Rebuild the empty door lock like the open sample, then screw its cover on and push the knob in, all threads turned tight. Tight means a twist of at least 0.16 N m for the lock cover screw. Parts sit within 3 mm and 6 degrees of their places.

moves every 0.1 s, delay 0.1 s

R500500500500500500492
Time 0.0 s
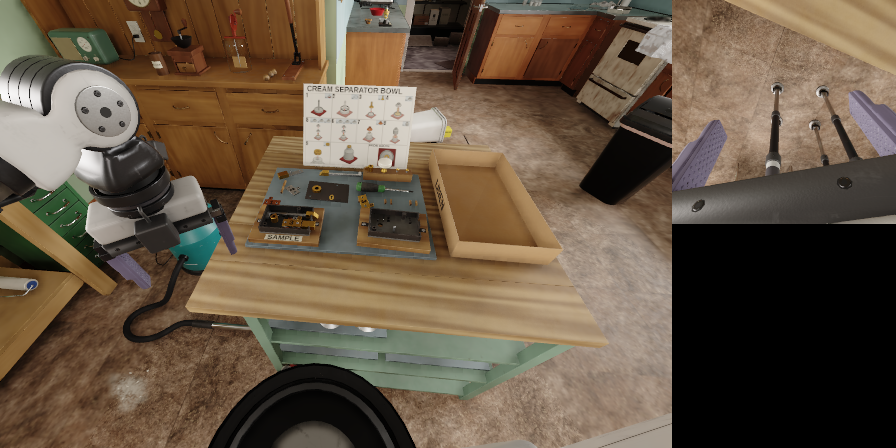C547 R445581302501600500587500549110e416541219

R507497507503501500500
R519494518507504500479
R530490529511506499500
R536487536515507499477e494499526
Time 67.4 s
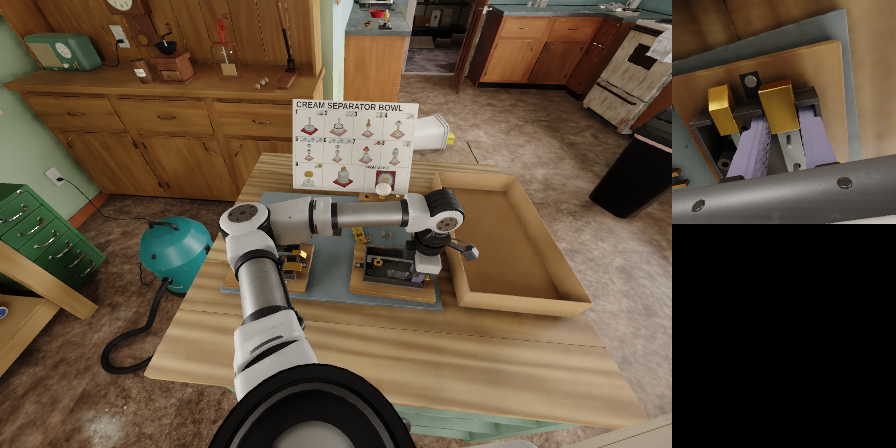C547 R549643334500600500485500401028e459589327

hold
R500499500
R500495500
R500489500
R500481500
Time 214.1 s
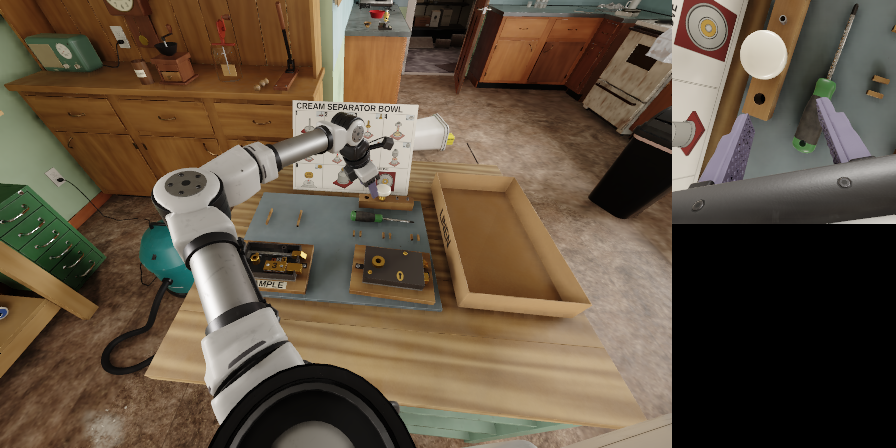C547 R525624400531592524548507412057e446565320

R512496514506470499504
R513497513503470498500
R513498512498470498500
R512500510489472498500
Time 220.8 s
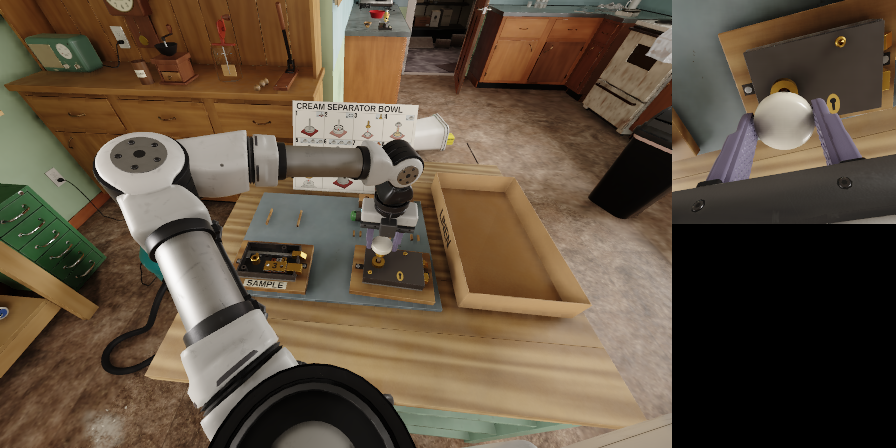C547 R526623342500600500599500484049e442549312

R500505500
R500505500
R500505500
R500505500
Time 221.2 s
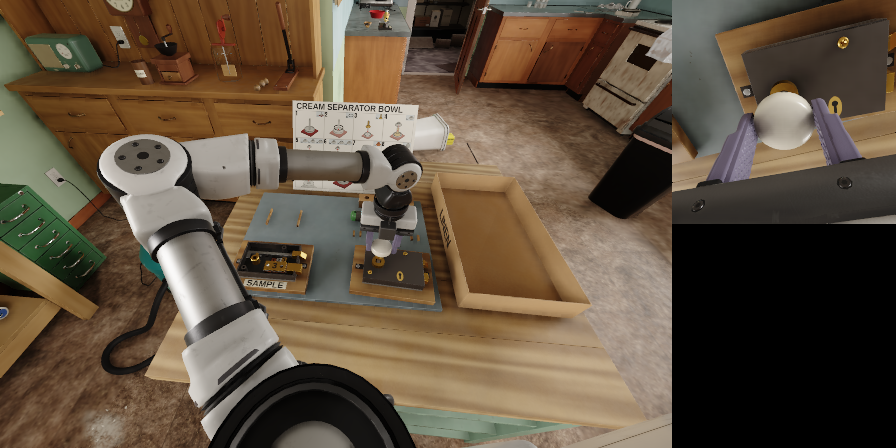C547 R526625342500600500599500484049e442550312

R500505500
R500505500
R500505500
R500506500
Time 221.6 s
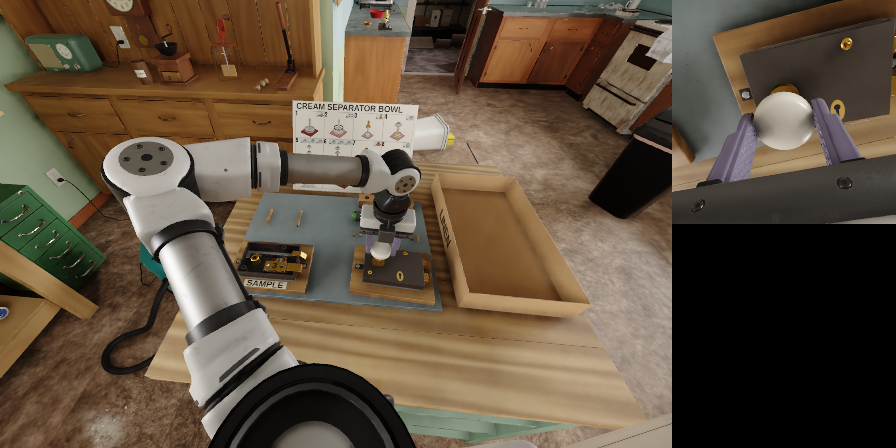C547 R526627342500600500599500484049e442551313

R500508500
R500510500
R500511500
R500511500
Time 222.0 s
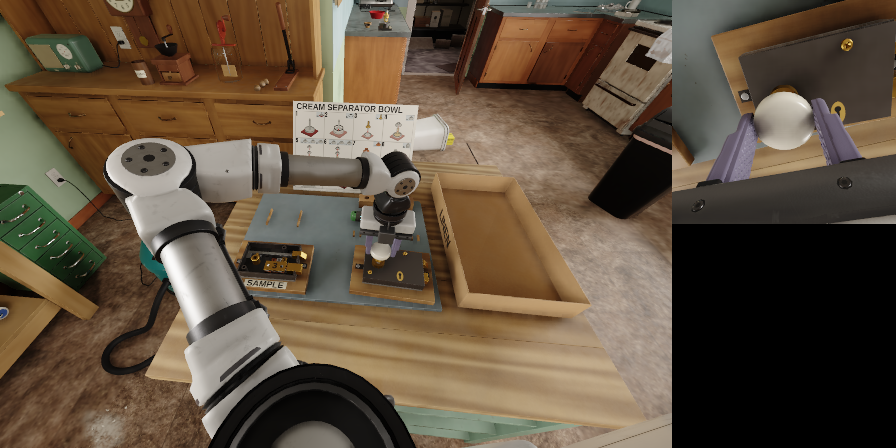C547 R526628343500600501599500484049e443551313

R500511500
R500510500
R500512500
R500515500
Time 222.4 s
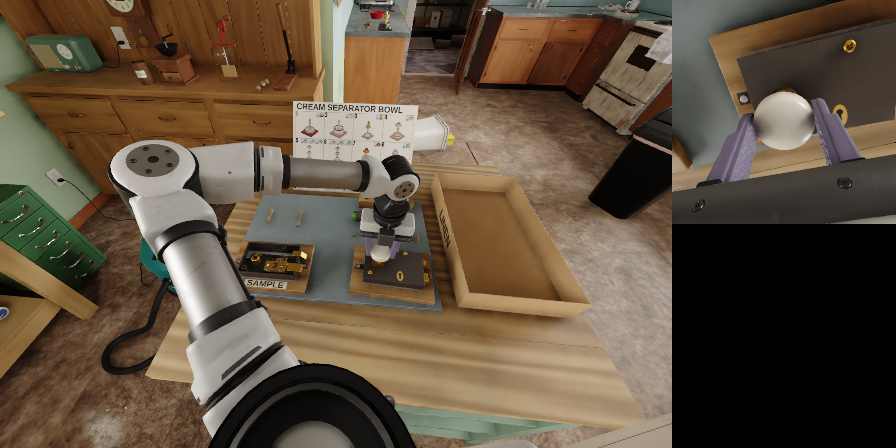C547 R526630343500600501599500484049e443552314

R500501501
R500501500
hold
hold
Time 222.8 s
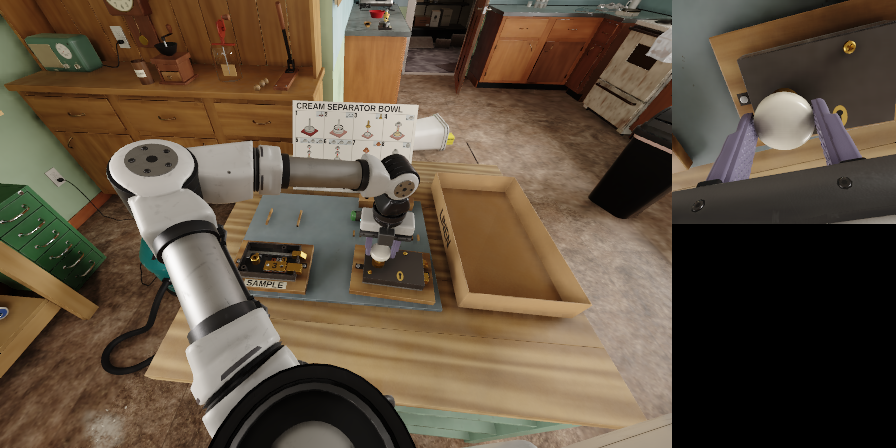C547 R526630342500600500599500484049e443552313

hold
hold
R500500499
R500499499
hold
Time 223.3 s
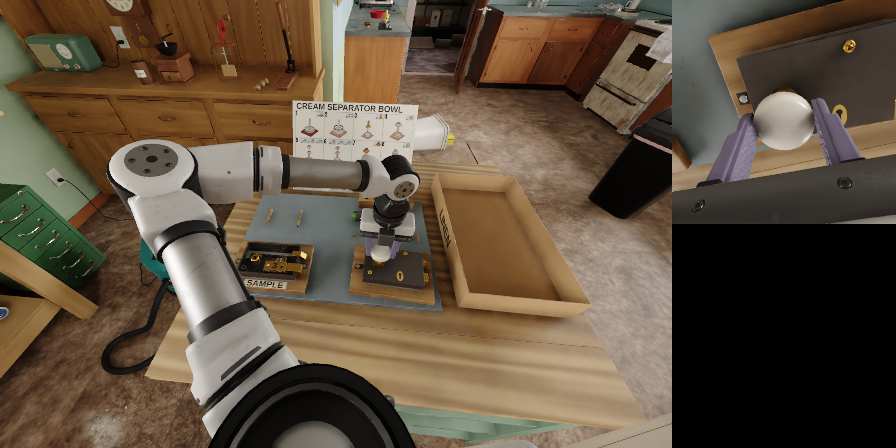C547 R526630342500600501599500484049e443552314

hold
R500499500500500500515
hold
hold
hold
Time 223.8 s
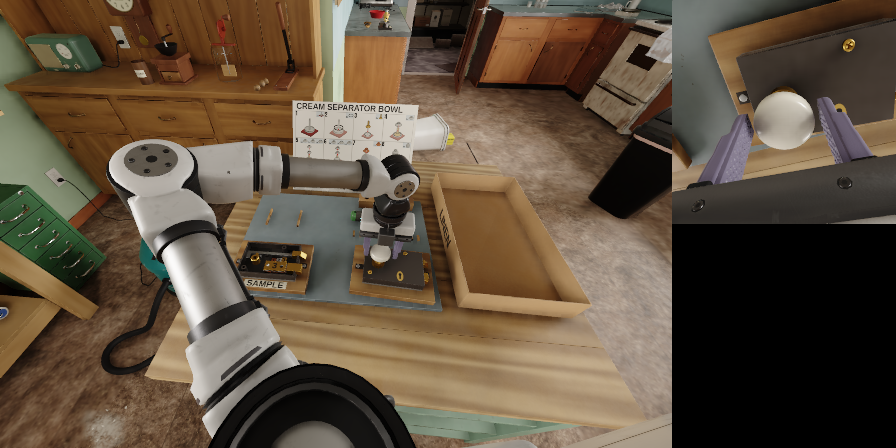C547 R526629342500600500599500484064e443552313

R499499500
R500494500
R500488500
R500479500
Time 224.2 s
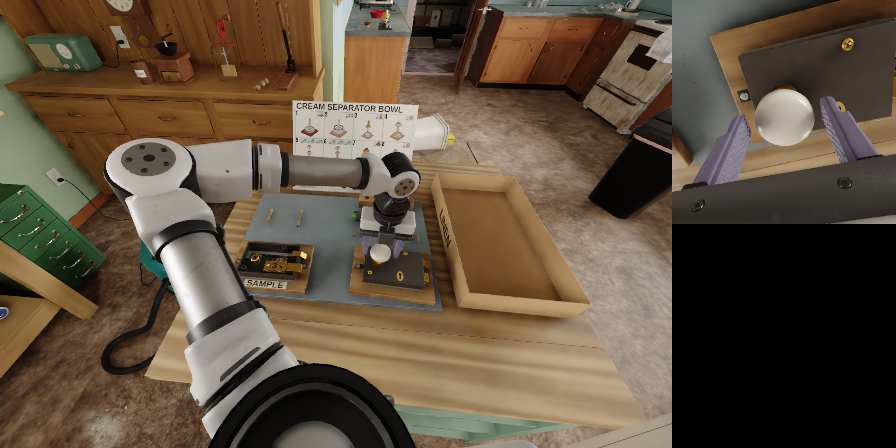C547 R526628342500600500599500484064e443551313

R500471499501500500513e496489493
R498465494508500497500e485498487
R496461488516500495528e474496476
R495458484521500493500e471498471
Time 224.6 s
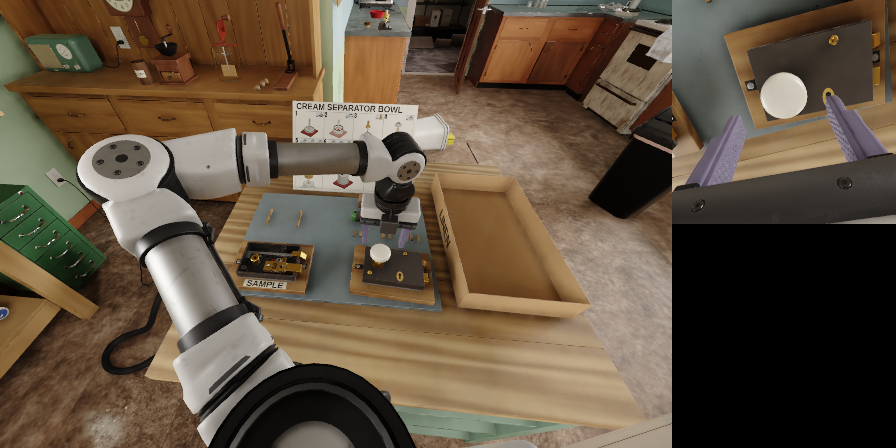C547 R526615340503600508599499484079e440548310

R495456483522500493514e472503472
R495462486519500494500e477502475
R496472490514500495500
R499485495508500497500
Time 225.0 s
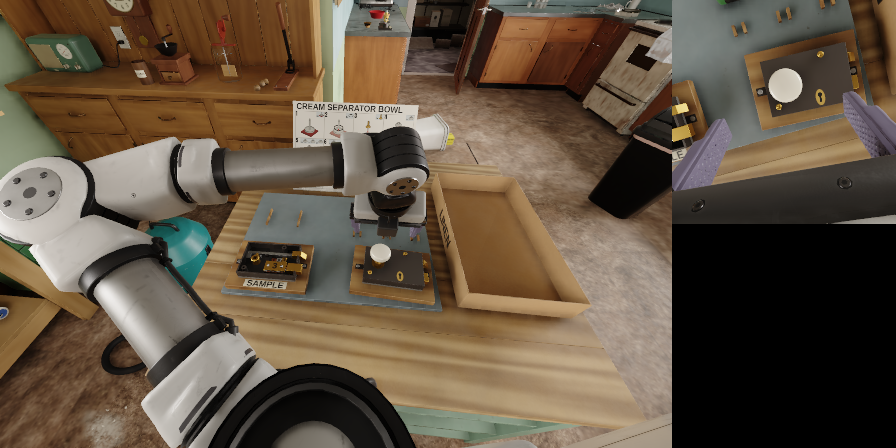C547 R523598334512592537598494483101e428548298

hold
hold
hold
hold
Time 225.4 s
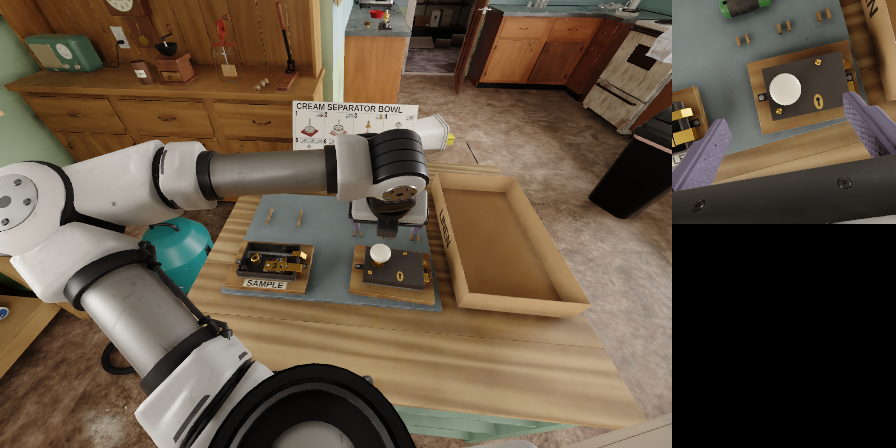C547 R523595334514590542598493483101e426547295

hold
R500500500
hold
hold
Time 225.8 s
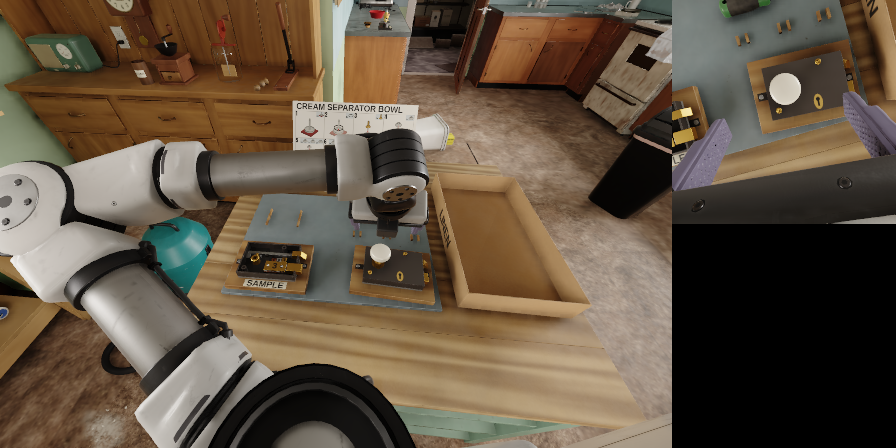C547 R523595333514590541598493483101e426547295

hold
hold
hold
hold
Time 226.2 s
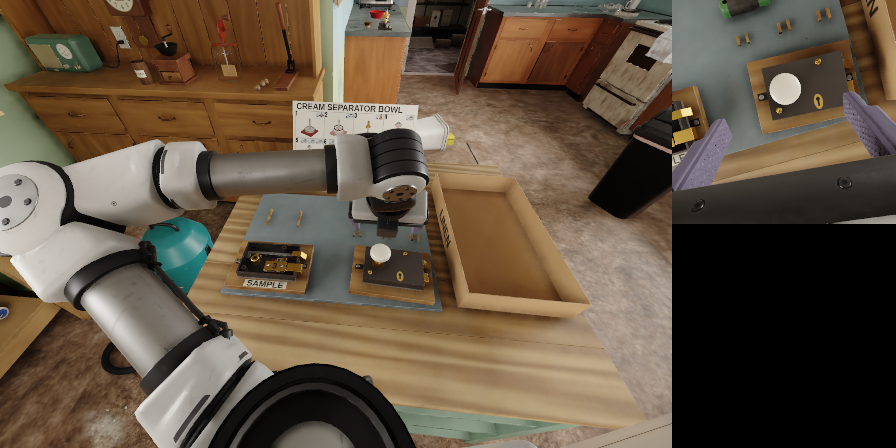C547 R523595334514590541598493483101e426547295

done
